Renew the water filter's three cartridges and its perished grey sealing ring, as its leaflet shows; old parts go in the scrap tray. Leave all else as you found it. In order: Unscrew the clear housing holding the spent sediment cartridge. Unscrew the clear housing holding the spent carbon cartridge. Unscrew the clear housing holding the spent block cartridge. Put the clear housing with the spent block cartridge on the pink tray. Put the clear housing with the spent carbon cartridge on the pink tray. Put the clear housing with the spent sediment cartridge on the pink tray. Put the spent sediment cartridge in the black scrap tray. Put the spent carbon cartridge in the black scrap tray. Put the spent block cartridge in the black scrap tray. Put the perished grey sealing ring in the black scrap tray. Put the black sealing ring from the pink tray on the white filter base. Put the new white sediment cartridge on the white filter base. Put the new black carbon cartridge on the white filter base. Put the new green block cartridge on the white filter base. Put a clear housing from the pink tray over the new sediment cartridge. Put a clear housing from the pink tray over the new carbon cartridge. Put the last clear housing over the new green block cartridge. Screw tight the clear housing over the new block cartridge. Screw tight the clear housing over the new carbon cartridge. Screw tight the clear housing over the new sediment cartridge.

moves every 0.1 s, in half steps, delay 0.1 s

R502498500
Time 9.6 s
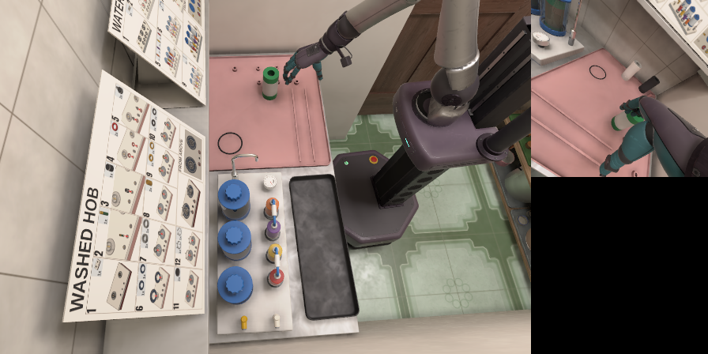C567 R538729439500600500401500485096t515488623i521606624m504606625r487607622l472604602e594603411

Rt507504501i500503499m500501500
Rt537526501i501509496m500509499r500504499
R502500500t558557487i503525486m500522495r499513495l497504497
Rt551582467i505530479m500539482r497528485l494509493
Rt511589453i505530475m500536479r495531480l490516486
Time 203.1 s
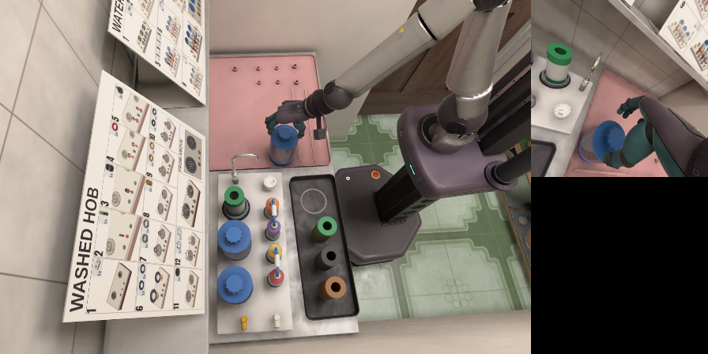C567 R521721382500600500401500517073t515503624i523591625m506591625r490540566l479539560e602600391

R505508526500492500500
hold
hold
hold
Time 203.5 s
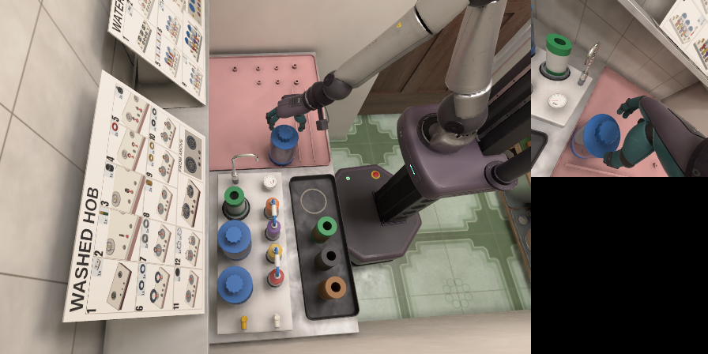C567 R522723387501600500401501512073t515503624i523591625m506591625r490540566l479539560e602601395

hold
hold
hold
R500500498
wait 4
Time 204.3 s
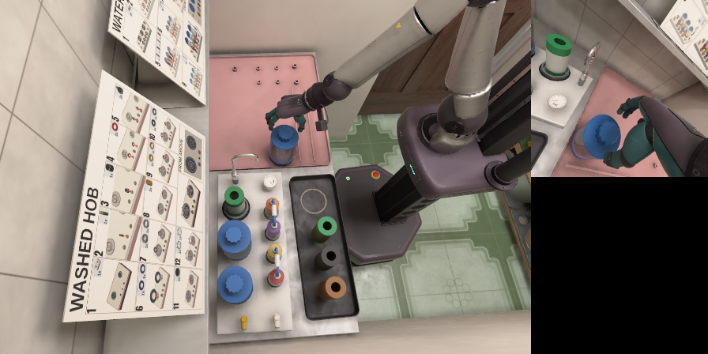C567 R521723387500600500401500512073t515503624i523591625m506591625r490540566l479539560e601601395

R504510498t500505500i500494500m500495500
R504524496
R504532496t500505500i500494500m500495500
R502532496500500502500t500505500i500495500m500495500
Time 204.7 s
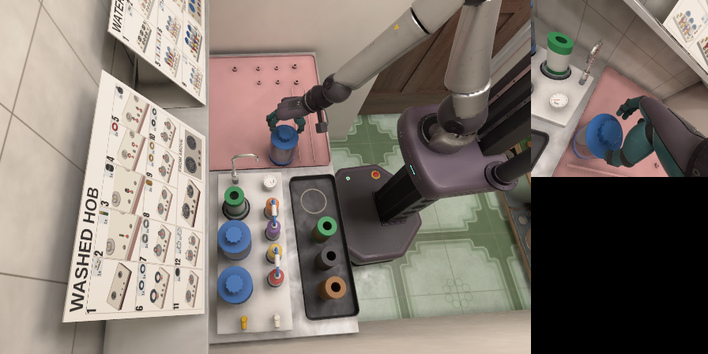C567 R522726386501600500401501512064t515507624i523586625m506587625r490540566l479539560e600602397

R502526496t500505500i500494500m500495500
R502518496m500495500
R502510498t500504500i500495500m500495500
Rt500504500i500495500m500495500
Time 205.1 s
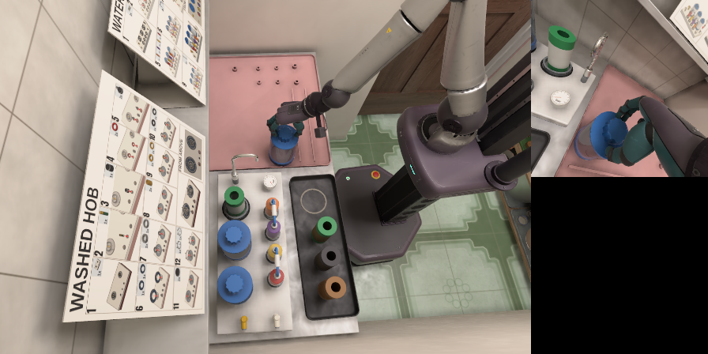C567 R522730386500600500401500512053t515512624i523579625m506580625r490540566l479539560e597606405

R502502498t500504500i500495500m500495500
Rt500504500i500496500m500495500
Rt500504500i500501500m500495500
R502500500t500504500m501500500
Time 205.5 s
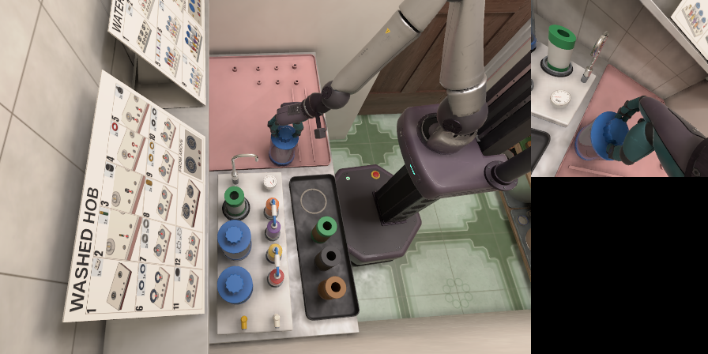C567 R521731386500600500401500512044t515516624i523576625m506575625r490540566l479539560e596607405

Rt500505499i500497499m500498499
R502496500t501516497i500491499m500492498r500500497l500500498
R502476500t502525494i499486498m499486496l501500497
R504452498t502527493i499486498m499485496
R503430486500502500500t502528493i498485497m499485496r500500497l501501497
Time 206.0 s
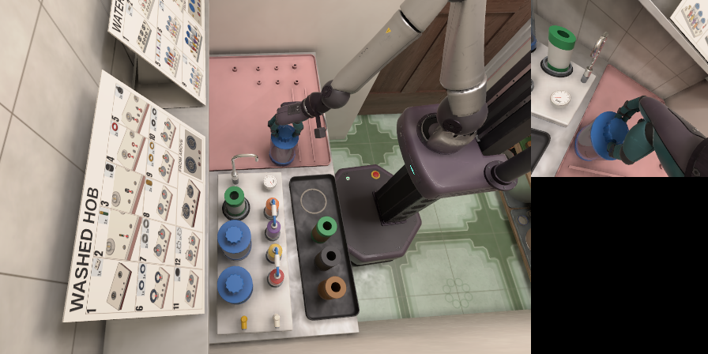C567 R521728386500600500401500512041t515518624i524574625m506574625r491540563l479539557e598604402

R501418472500504502500
R498414456500506504500r500500497l500500498e557462430
R499414434500508506500t503529492i499486497r499500497l500500498
R502418412502510504500
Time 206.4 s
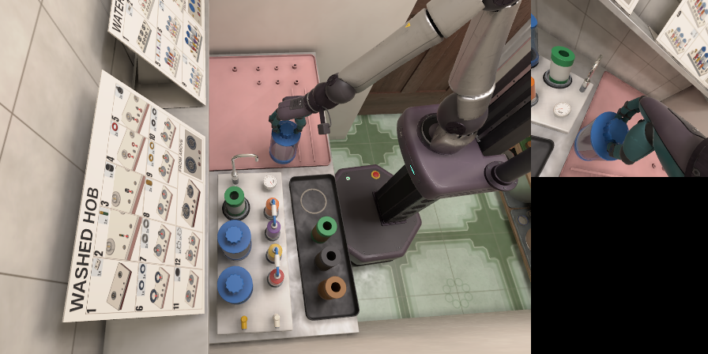C567 R521714379498600500401498515040t515518624i523574625m505573625r490540560l479540555e608597388

R500422396502512504500r500501497l500501498
R497424388502512504500
R493420390502510504500
R488416395502506504500t502529492r499501499l500501498
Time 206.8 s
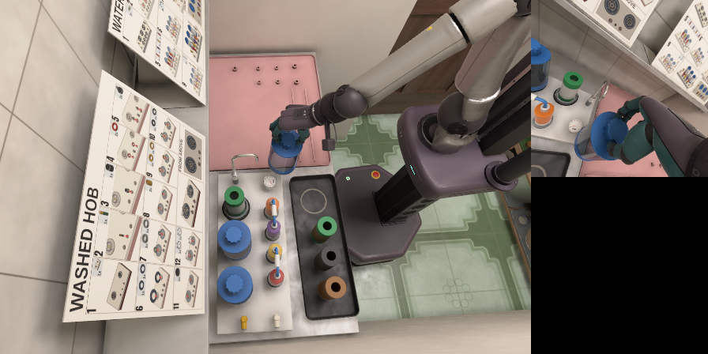C567 R520703363496600502402496521040t516518624i524574625m505573625r490541557l479541553e613595383

R480410401502500504500
R472408409500494504500
R453412414500486506500t501529492r500501499
R437424423500478506500
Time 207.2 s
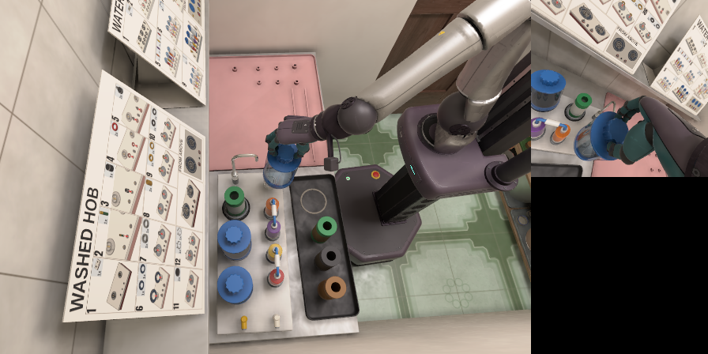C567 R516688346493600503402493521040t516518624i524574625m505573625r490542557l478541551e615594380

R415450436502468506500
R398476450502460508500
R389504465500456508500e397544534
R397526476500454508500e396552542
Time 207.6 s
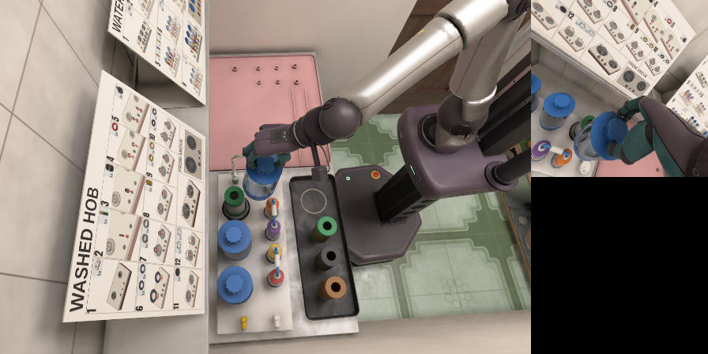C567 R499680334489599502401489498040t515518624i524574625m505574625r490542556l478541551e600599383

R422552487500454506500
R452576494502454506500
R480594499504454504500
R494602502504454502500
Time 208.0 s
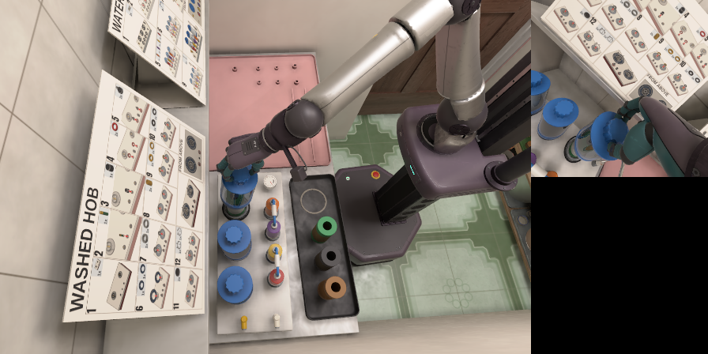C567 R488692332487599500405487472040t515519624i524574625m505574625r490542556l478541551e586608390

R498604502504454498500e434568557
R492598502504458494500e425586569
R482582501502464490500
R476560501501472484500
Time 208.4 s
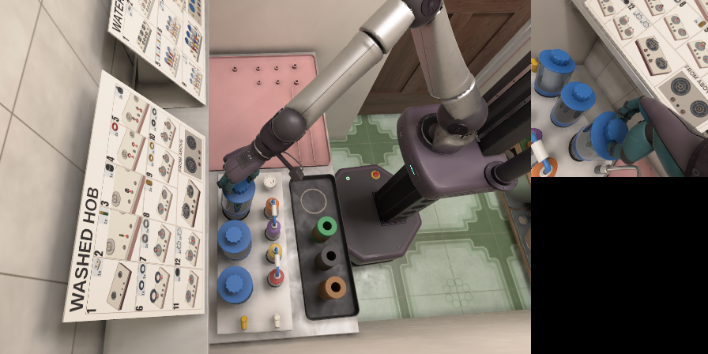C567 R486709332490599500415491448040t515519624i524574625m505573625r490542556l478541551e574621400

R476540499501480482500
R480524499501486484500
R488512500
hold
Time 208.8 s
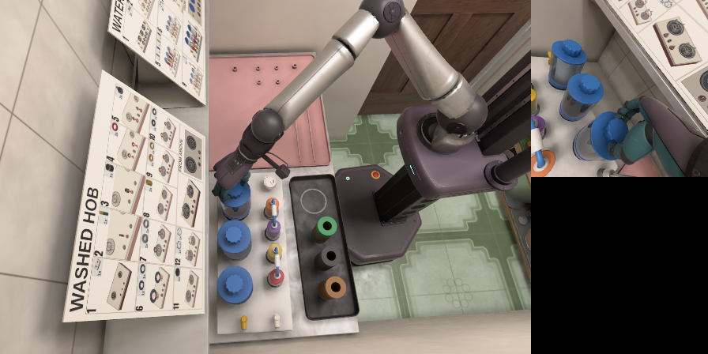C567 R482715332499600500420499440040t515519624i524574625m505574625r490542556l478541551e566634406

hold
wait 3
R502500500
R502502500
R502508500
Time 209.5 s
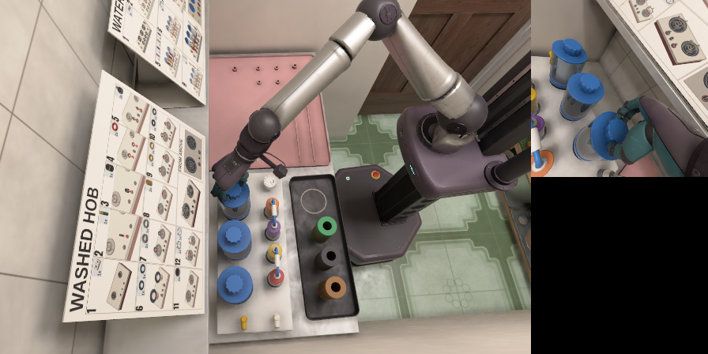C567 R482715332500600500420499440040t515519624i524574625m505574625r490542556l478541551e566634406

R502510500
R502512500
R502510500500504500500
R502508500500532498500
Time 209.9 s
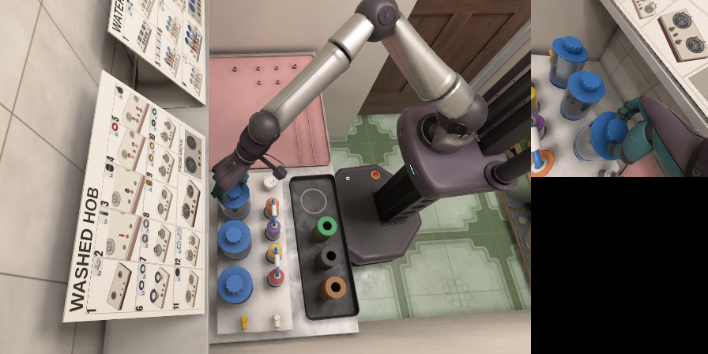C567 R482718331500600500420499440040t515519624i524574625m505574625r490542556l478541551e565635406

R502502498500564498500t504529493i498486497m501486495r500501500e520422401
R502502496502588500500
R502502498502600500500e528422345
R502500498500608502500
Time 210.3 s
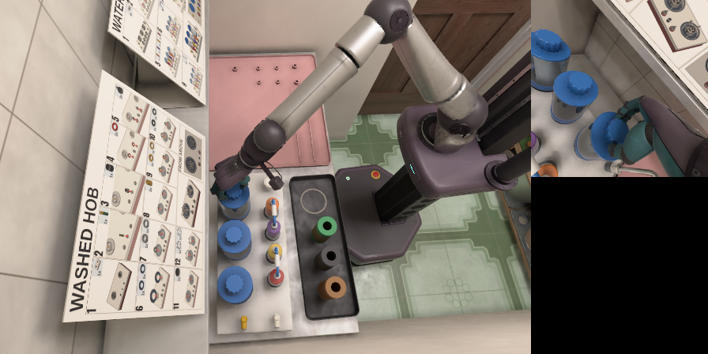C567 R482718332501600500404501472040t513518624i524573625m506573625r490543556l478541551e569621386

R502500500500618502500e508484366
R502500498502628502500t506530492
R502500498502636500500
R502498498502638500500e462562398
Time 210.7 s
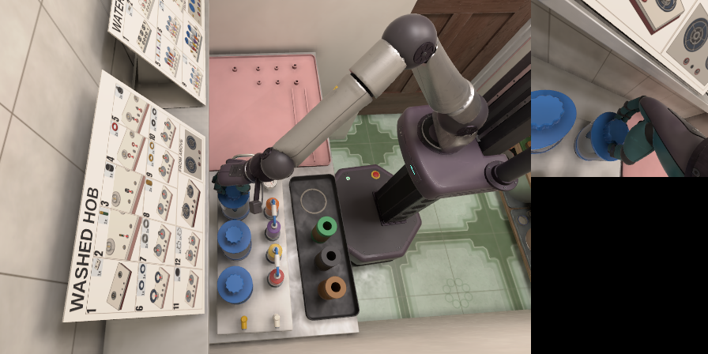C567 R482718332500600499405501531040t513518624i523573625m506573625r490543556l478541551e570619370

R502498496502608500500
R502494496502562500500
R502490498t508530492
R502484498
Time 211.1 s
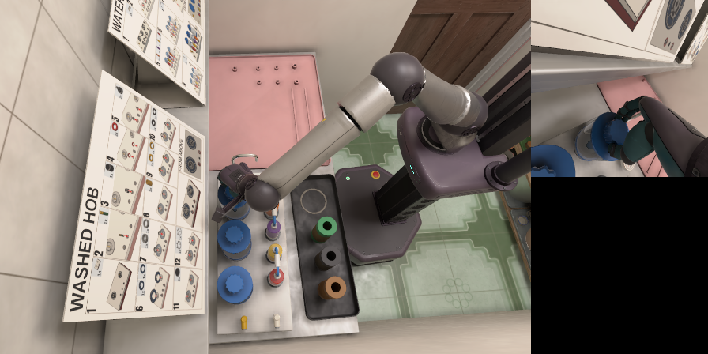C567 R482718332500600500443500582040t512518624i523573625m506573625r490543556l478541551e566627356

hold
R500484498
hold
hold
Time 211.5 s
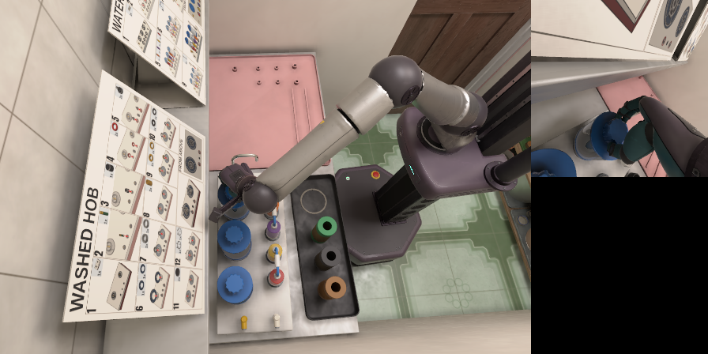C567 R483718332501600501445500584040t515518624i523574625m506574625r490543556l478541551e566628356

Rt503519496i499490498m500490497
R498480498t501505500i500498500m500498500
R498462498t500498500i500501500m500501500
R498444498t500496500i500503500m500503500
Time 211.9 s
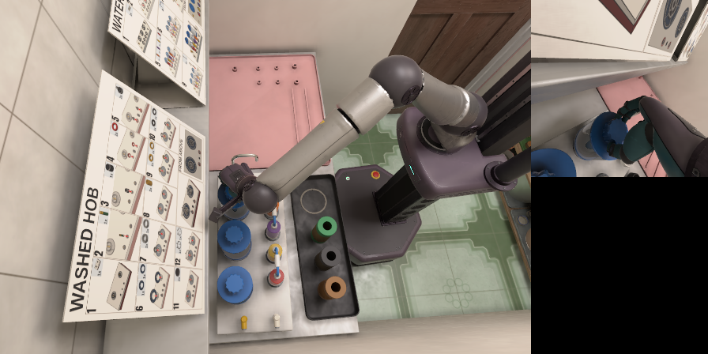C567 R482716331500600500445500583043t515517625i524575626m506575626r490543556l478541551e566627356

R502452500t500494499i500506499m500506499r500499501l500500501
Rt500484500i500516500m500516500r500498503l500499504
Rt500487500i500513500r500497505l500499503
Rt500492500m500509500r500498506l501498505
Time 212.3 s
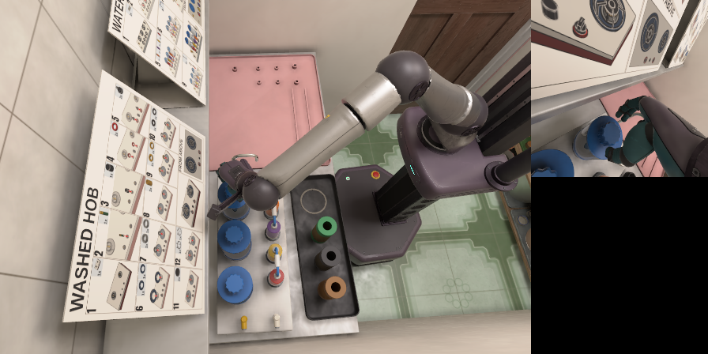C567 R482710331500600500445500583064t515507625i524586626m506586626r490542558l478541553e567625356

Rr500500504l500500503
Rr500500504l500500503
Rr500500502l500500502
Rr500500502
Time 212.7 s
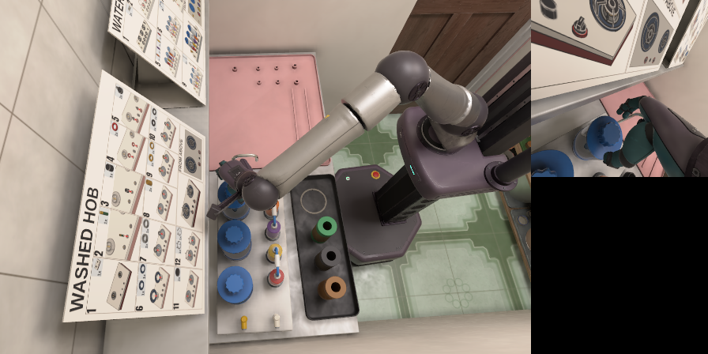C567 R482711331500600500445500584073t515502624i524590626m506591626r490540564l478540558e567625356

R502498504r500500502l501500501
Rl501500501
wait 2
Ri500501500l500499501
Rt517510501i501510498m500504500r500500501
Rt543532495i501525493m500516499r499500517l500498505
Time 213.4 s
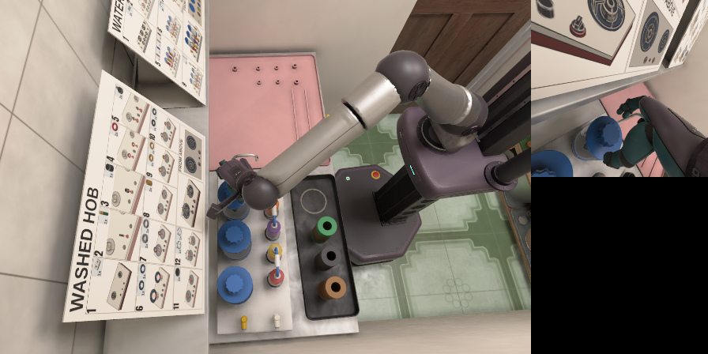C567 R482711331500600500445500584073t518504625i524593625m506592626r490540566l479539559e567625356

Rt555557479i502541481m499539494r496527548l497507528
Rt539574461i502542474m498548485r491578546l486542544
Rt497575453i502526480m498539482r493598516l478573528
Rt482550467i501511489l482571501
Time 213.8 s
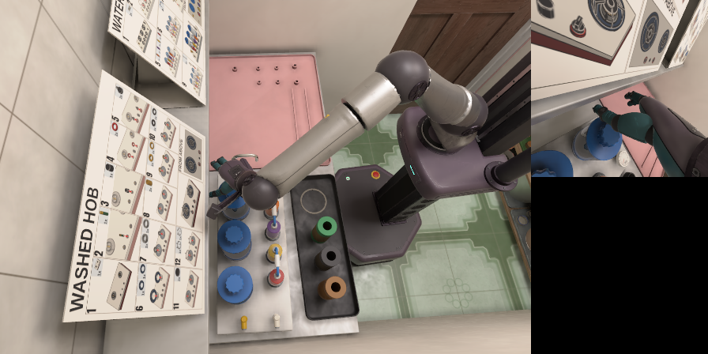C567 R482711331500600500445500584045t575580590i526639601m505641613r482608620l464574605e567625356

Rt487520487i500504496m500510491l496546483
Rt495502500i501498503m500497503r501509493l499517488
Rt496492511i501489511m500450520r502478513l502498502
Rt489486515i502475520m500402500r505423511l508456516
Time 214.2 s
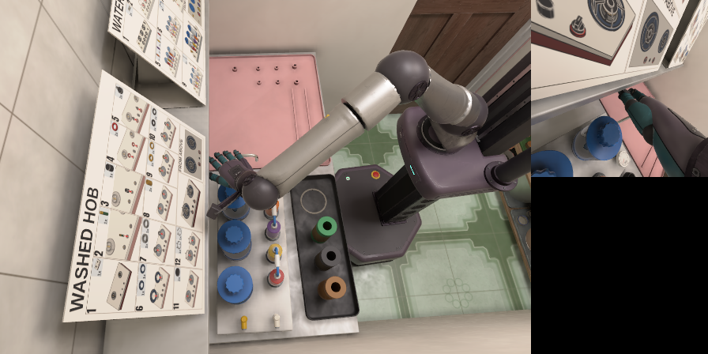C567 R482711331500600500445500584028t559601578i527641600m505646609r483639603l459620589e567625356

Rt480481515i501473518m501403458r507400473l517422494
Rt478486508i501480512m502442442r506428444l517428461
Rt486491503i500490505r503474445l517464453
Rt493497499i500496502l506496471
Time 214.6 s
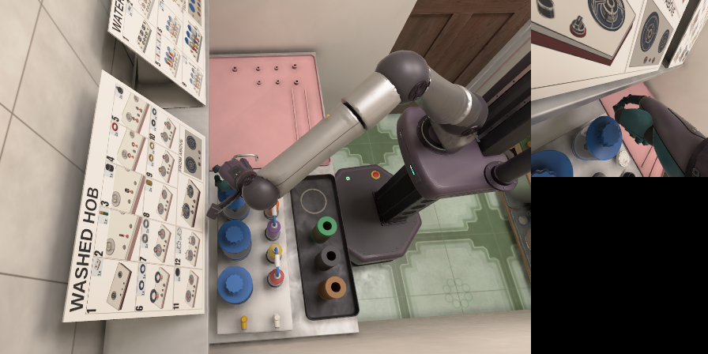C567 R482711331500600500445500584000t536582594i529613620m506540575r490537574l478538574e567625356

Rt499497501m500500493r500500492l499500490
R506496500m500501495r500500498l499501497
R524482491496492502500l500500497
R549464478492480502500
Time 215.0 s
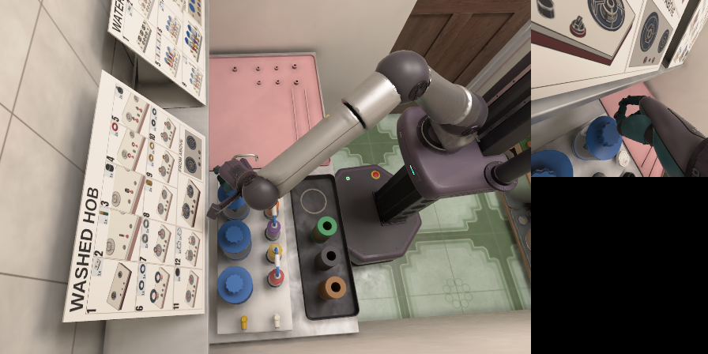C567 R483710331500600500444500583000t533579594i529610621m506540565r490538559l478538556e568624357

R572448465488470502500
R586446457486464501500e567428537
R590468454484462499500e563438537
R584498455484464499500e551454532
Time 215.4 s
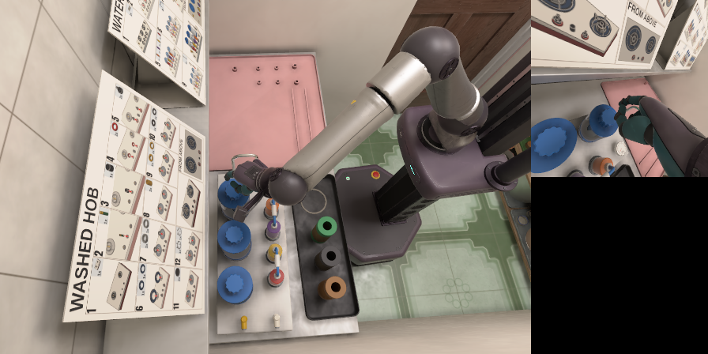C567 R496702324500600492429505570000t533579595i529610621m506540564r490538559l478538554e579612362

R563542469486472499500e523480517
R541574480490482500500e496504504
R522584493494490498500
R510572498496496498500
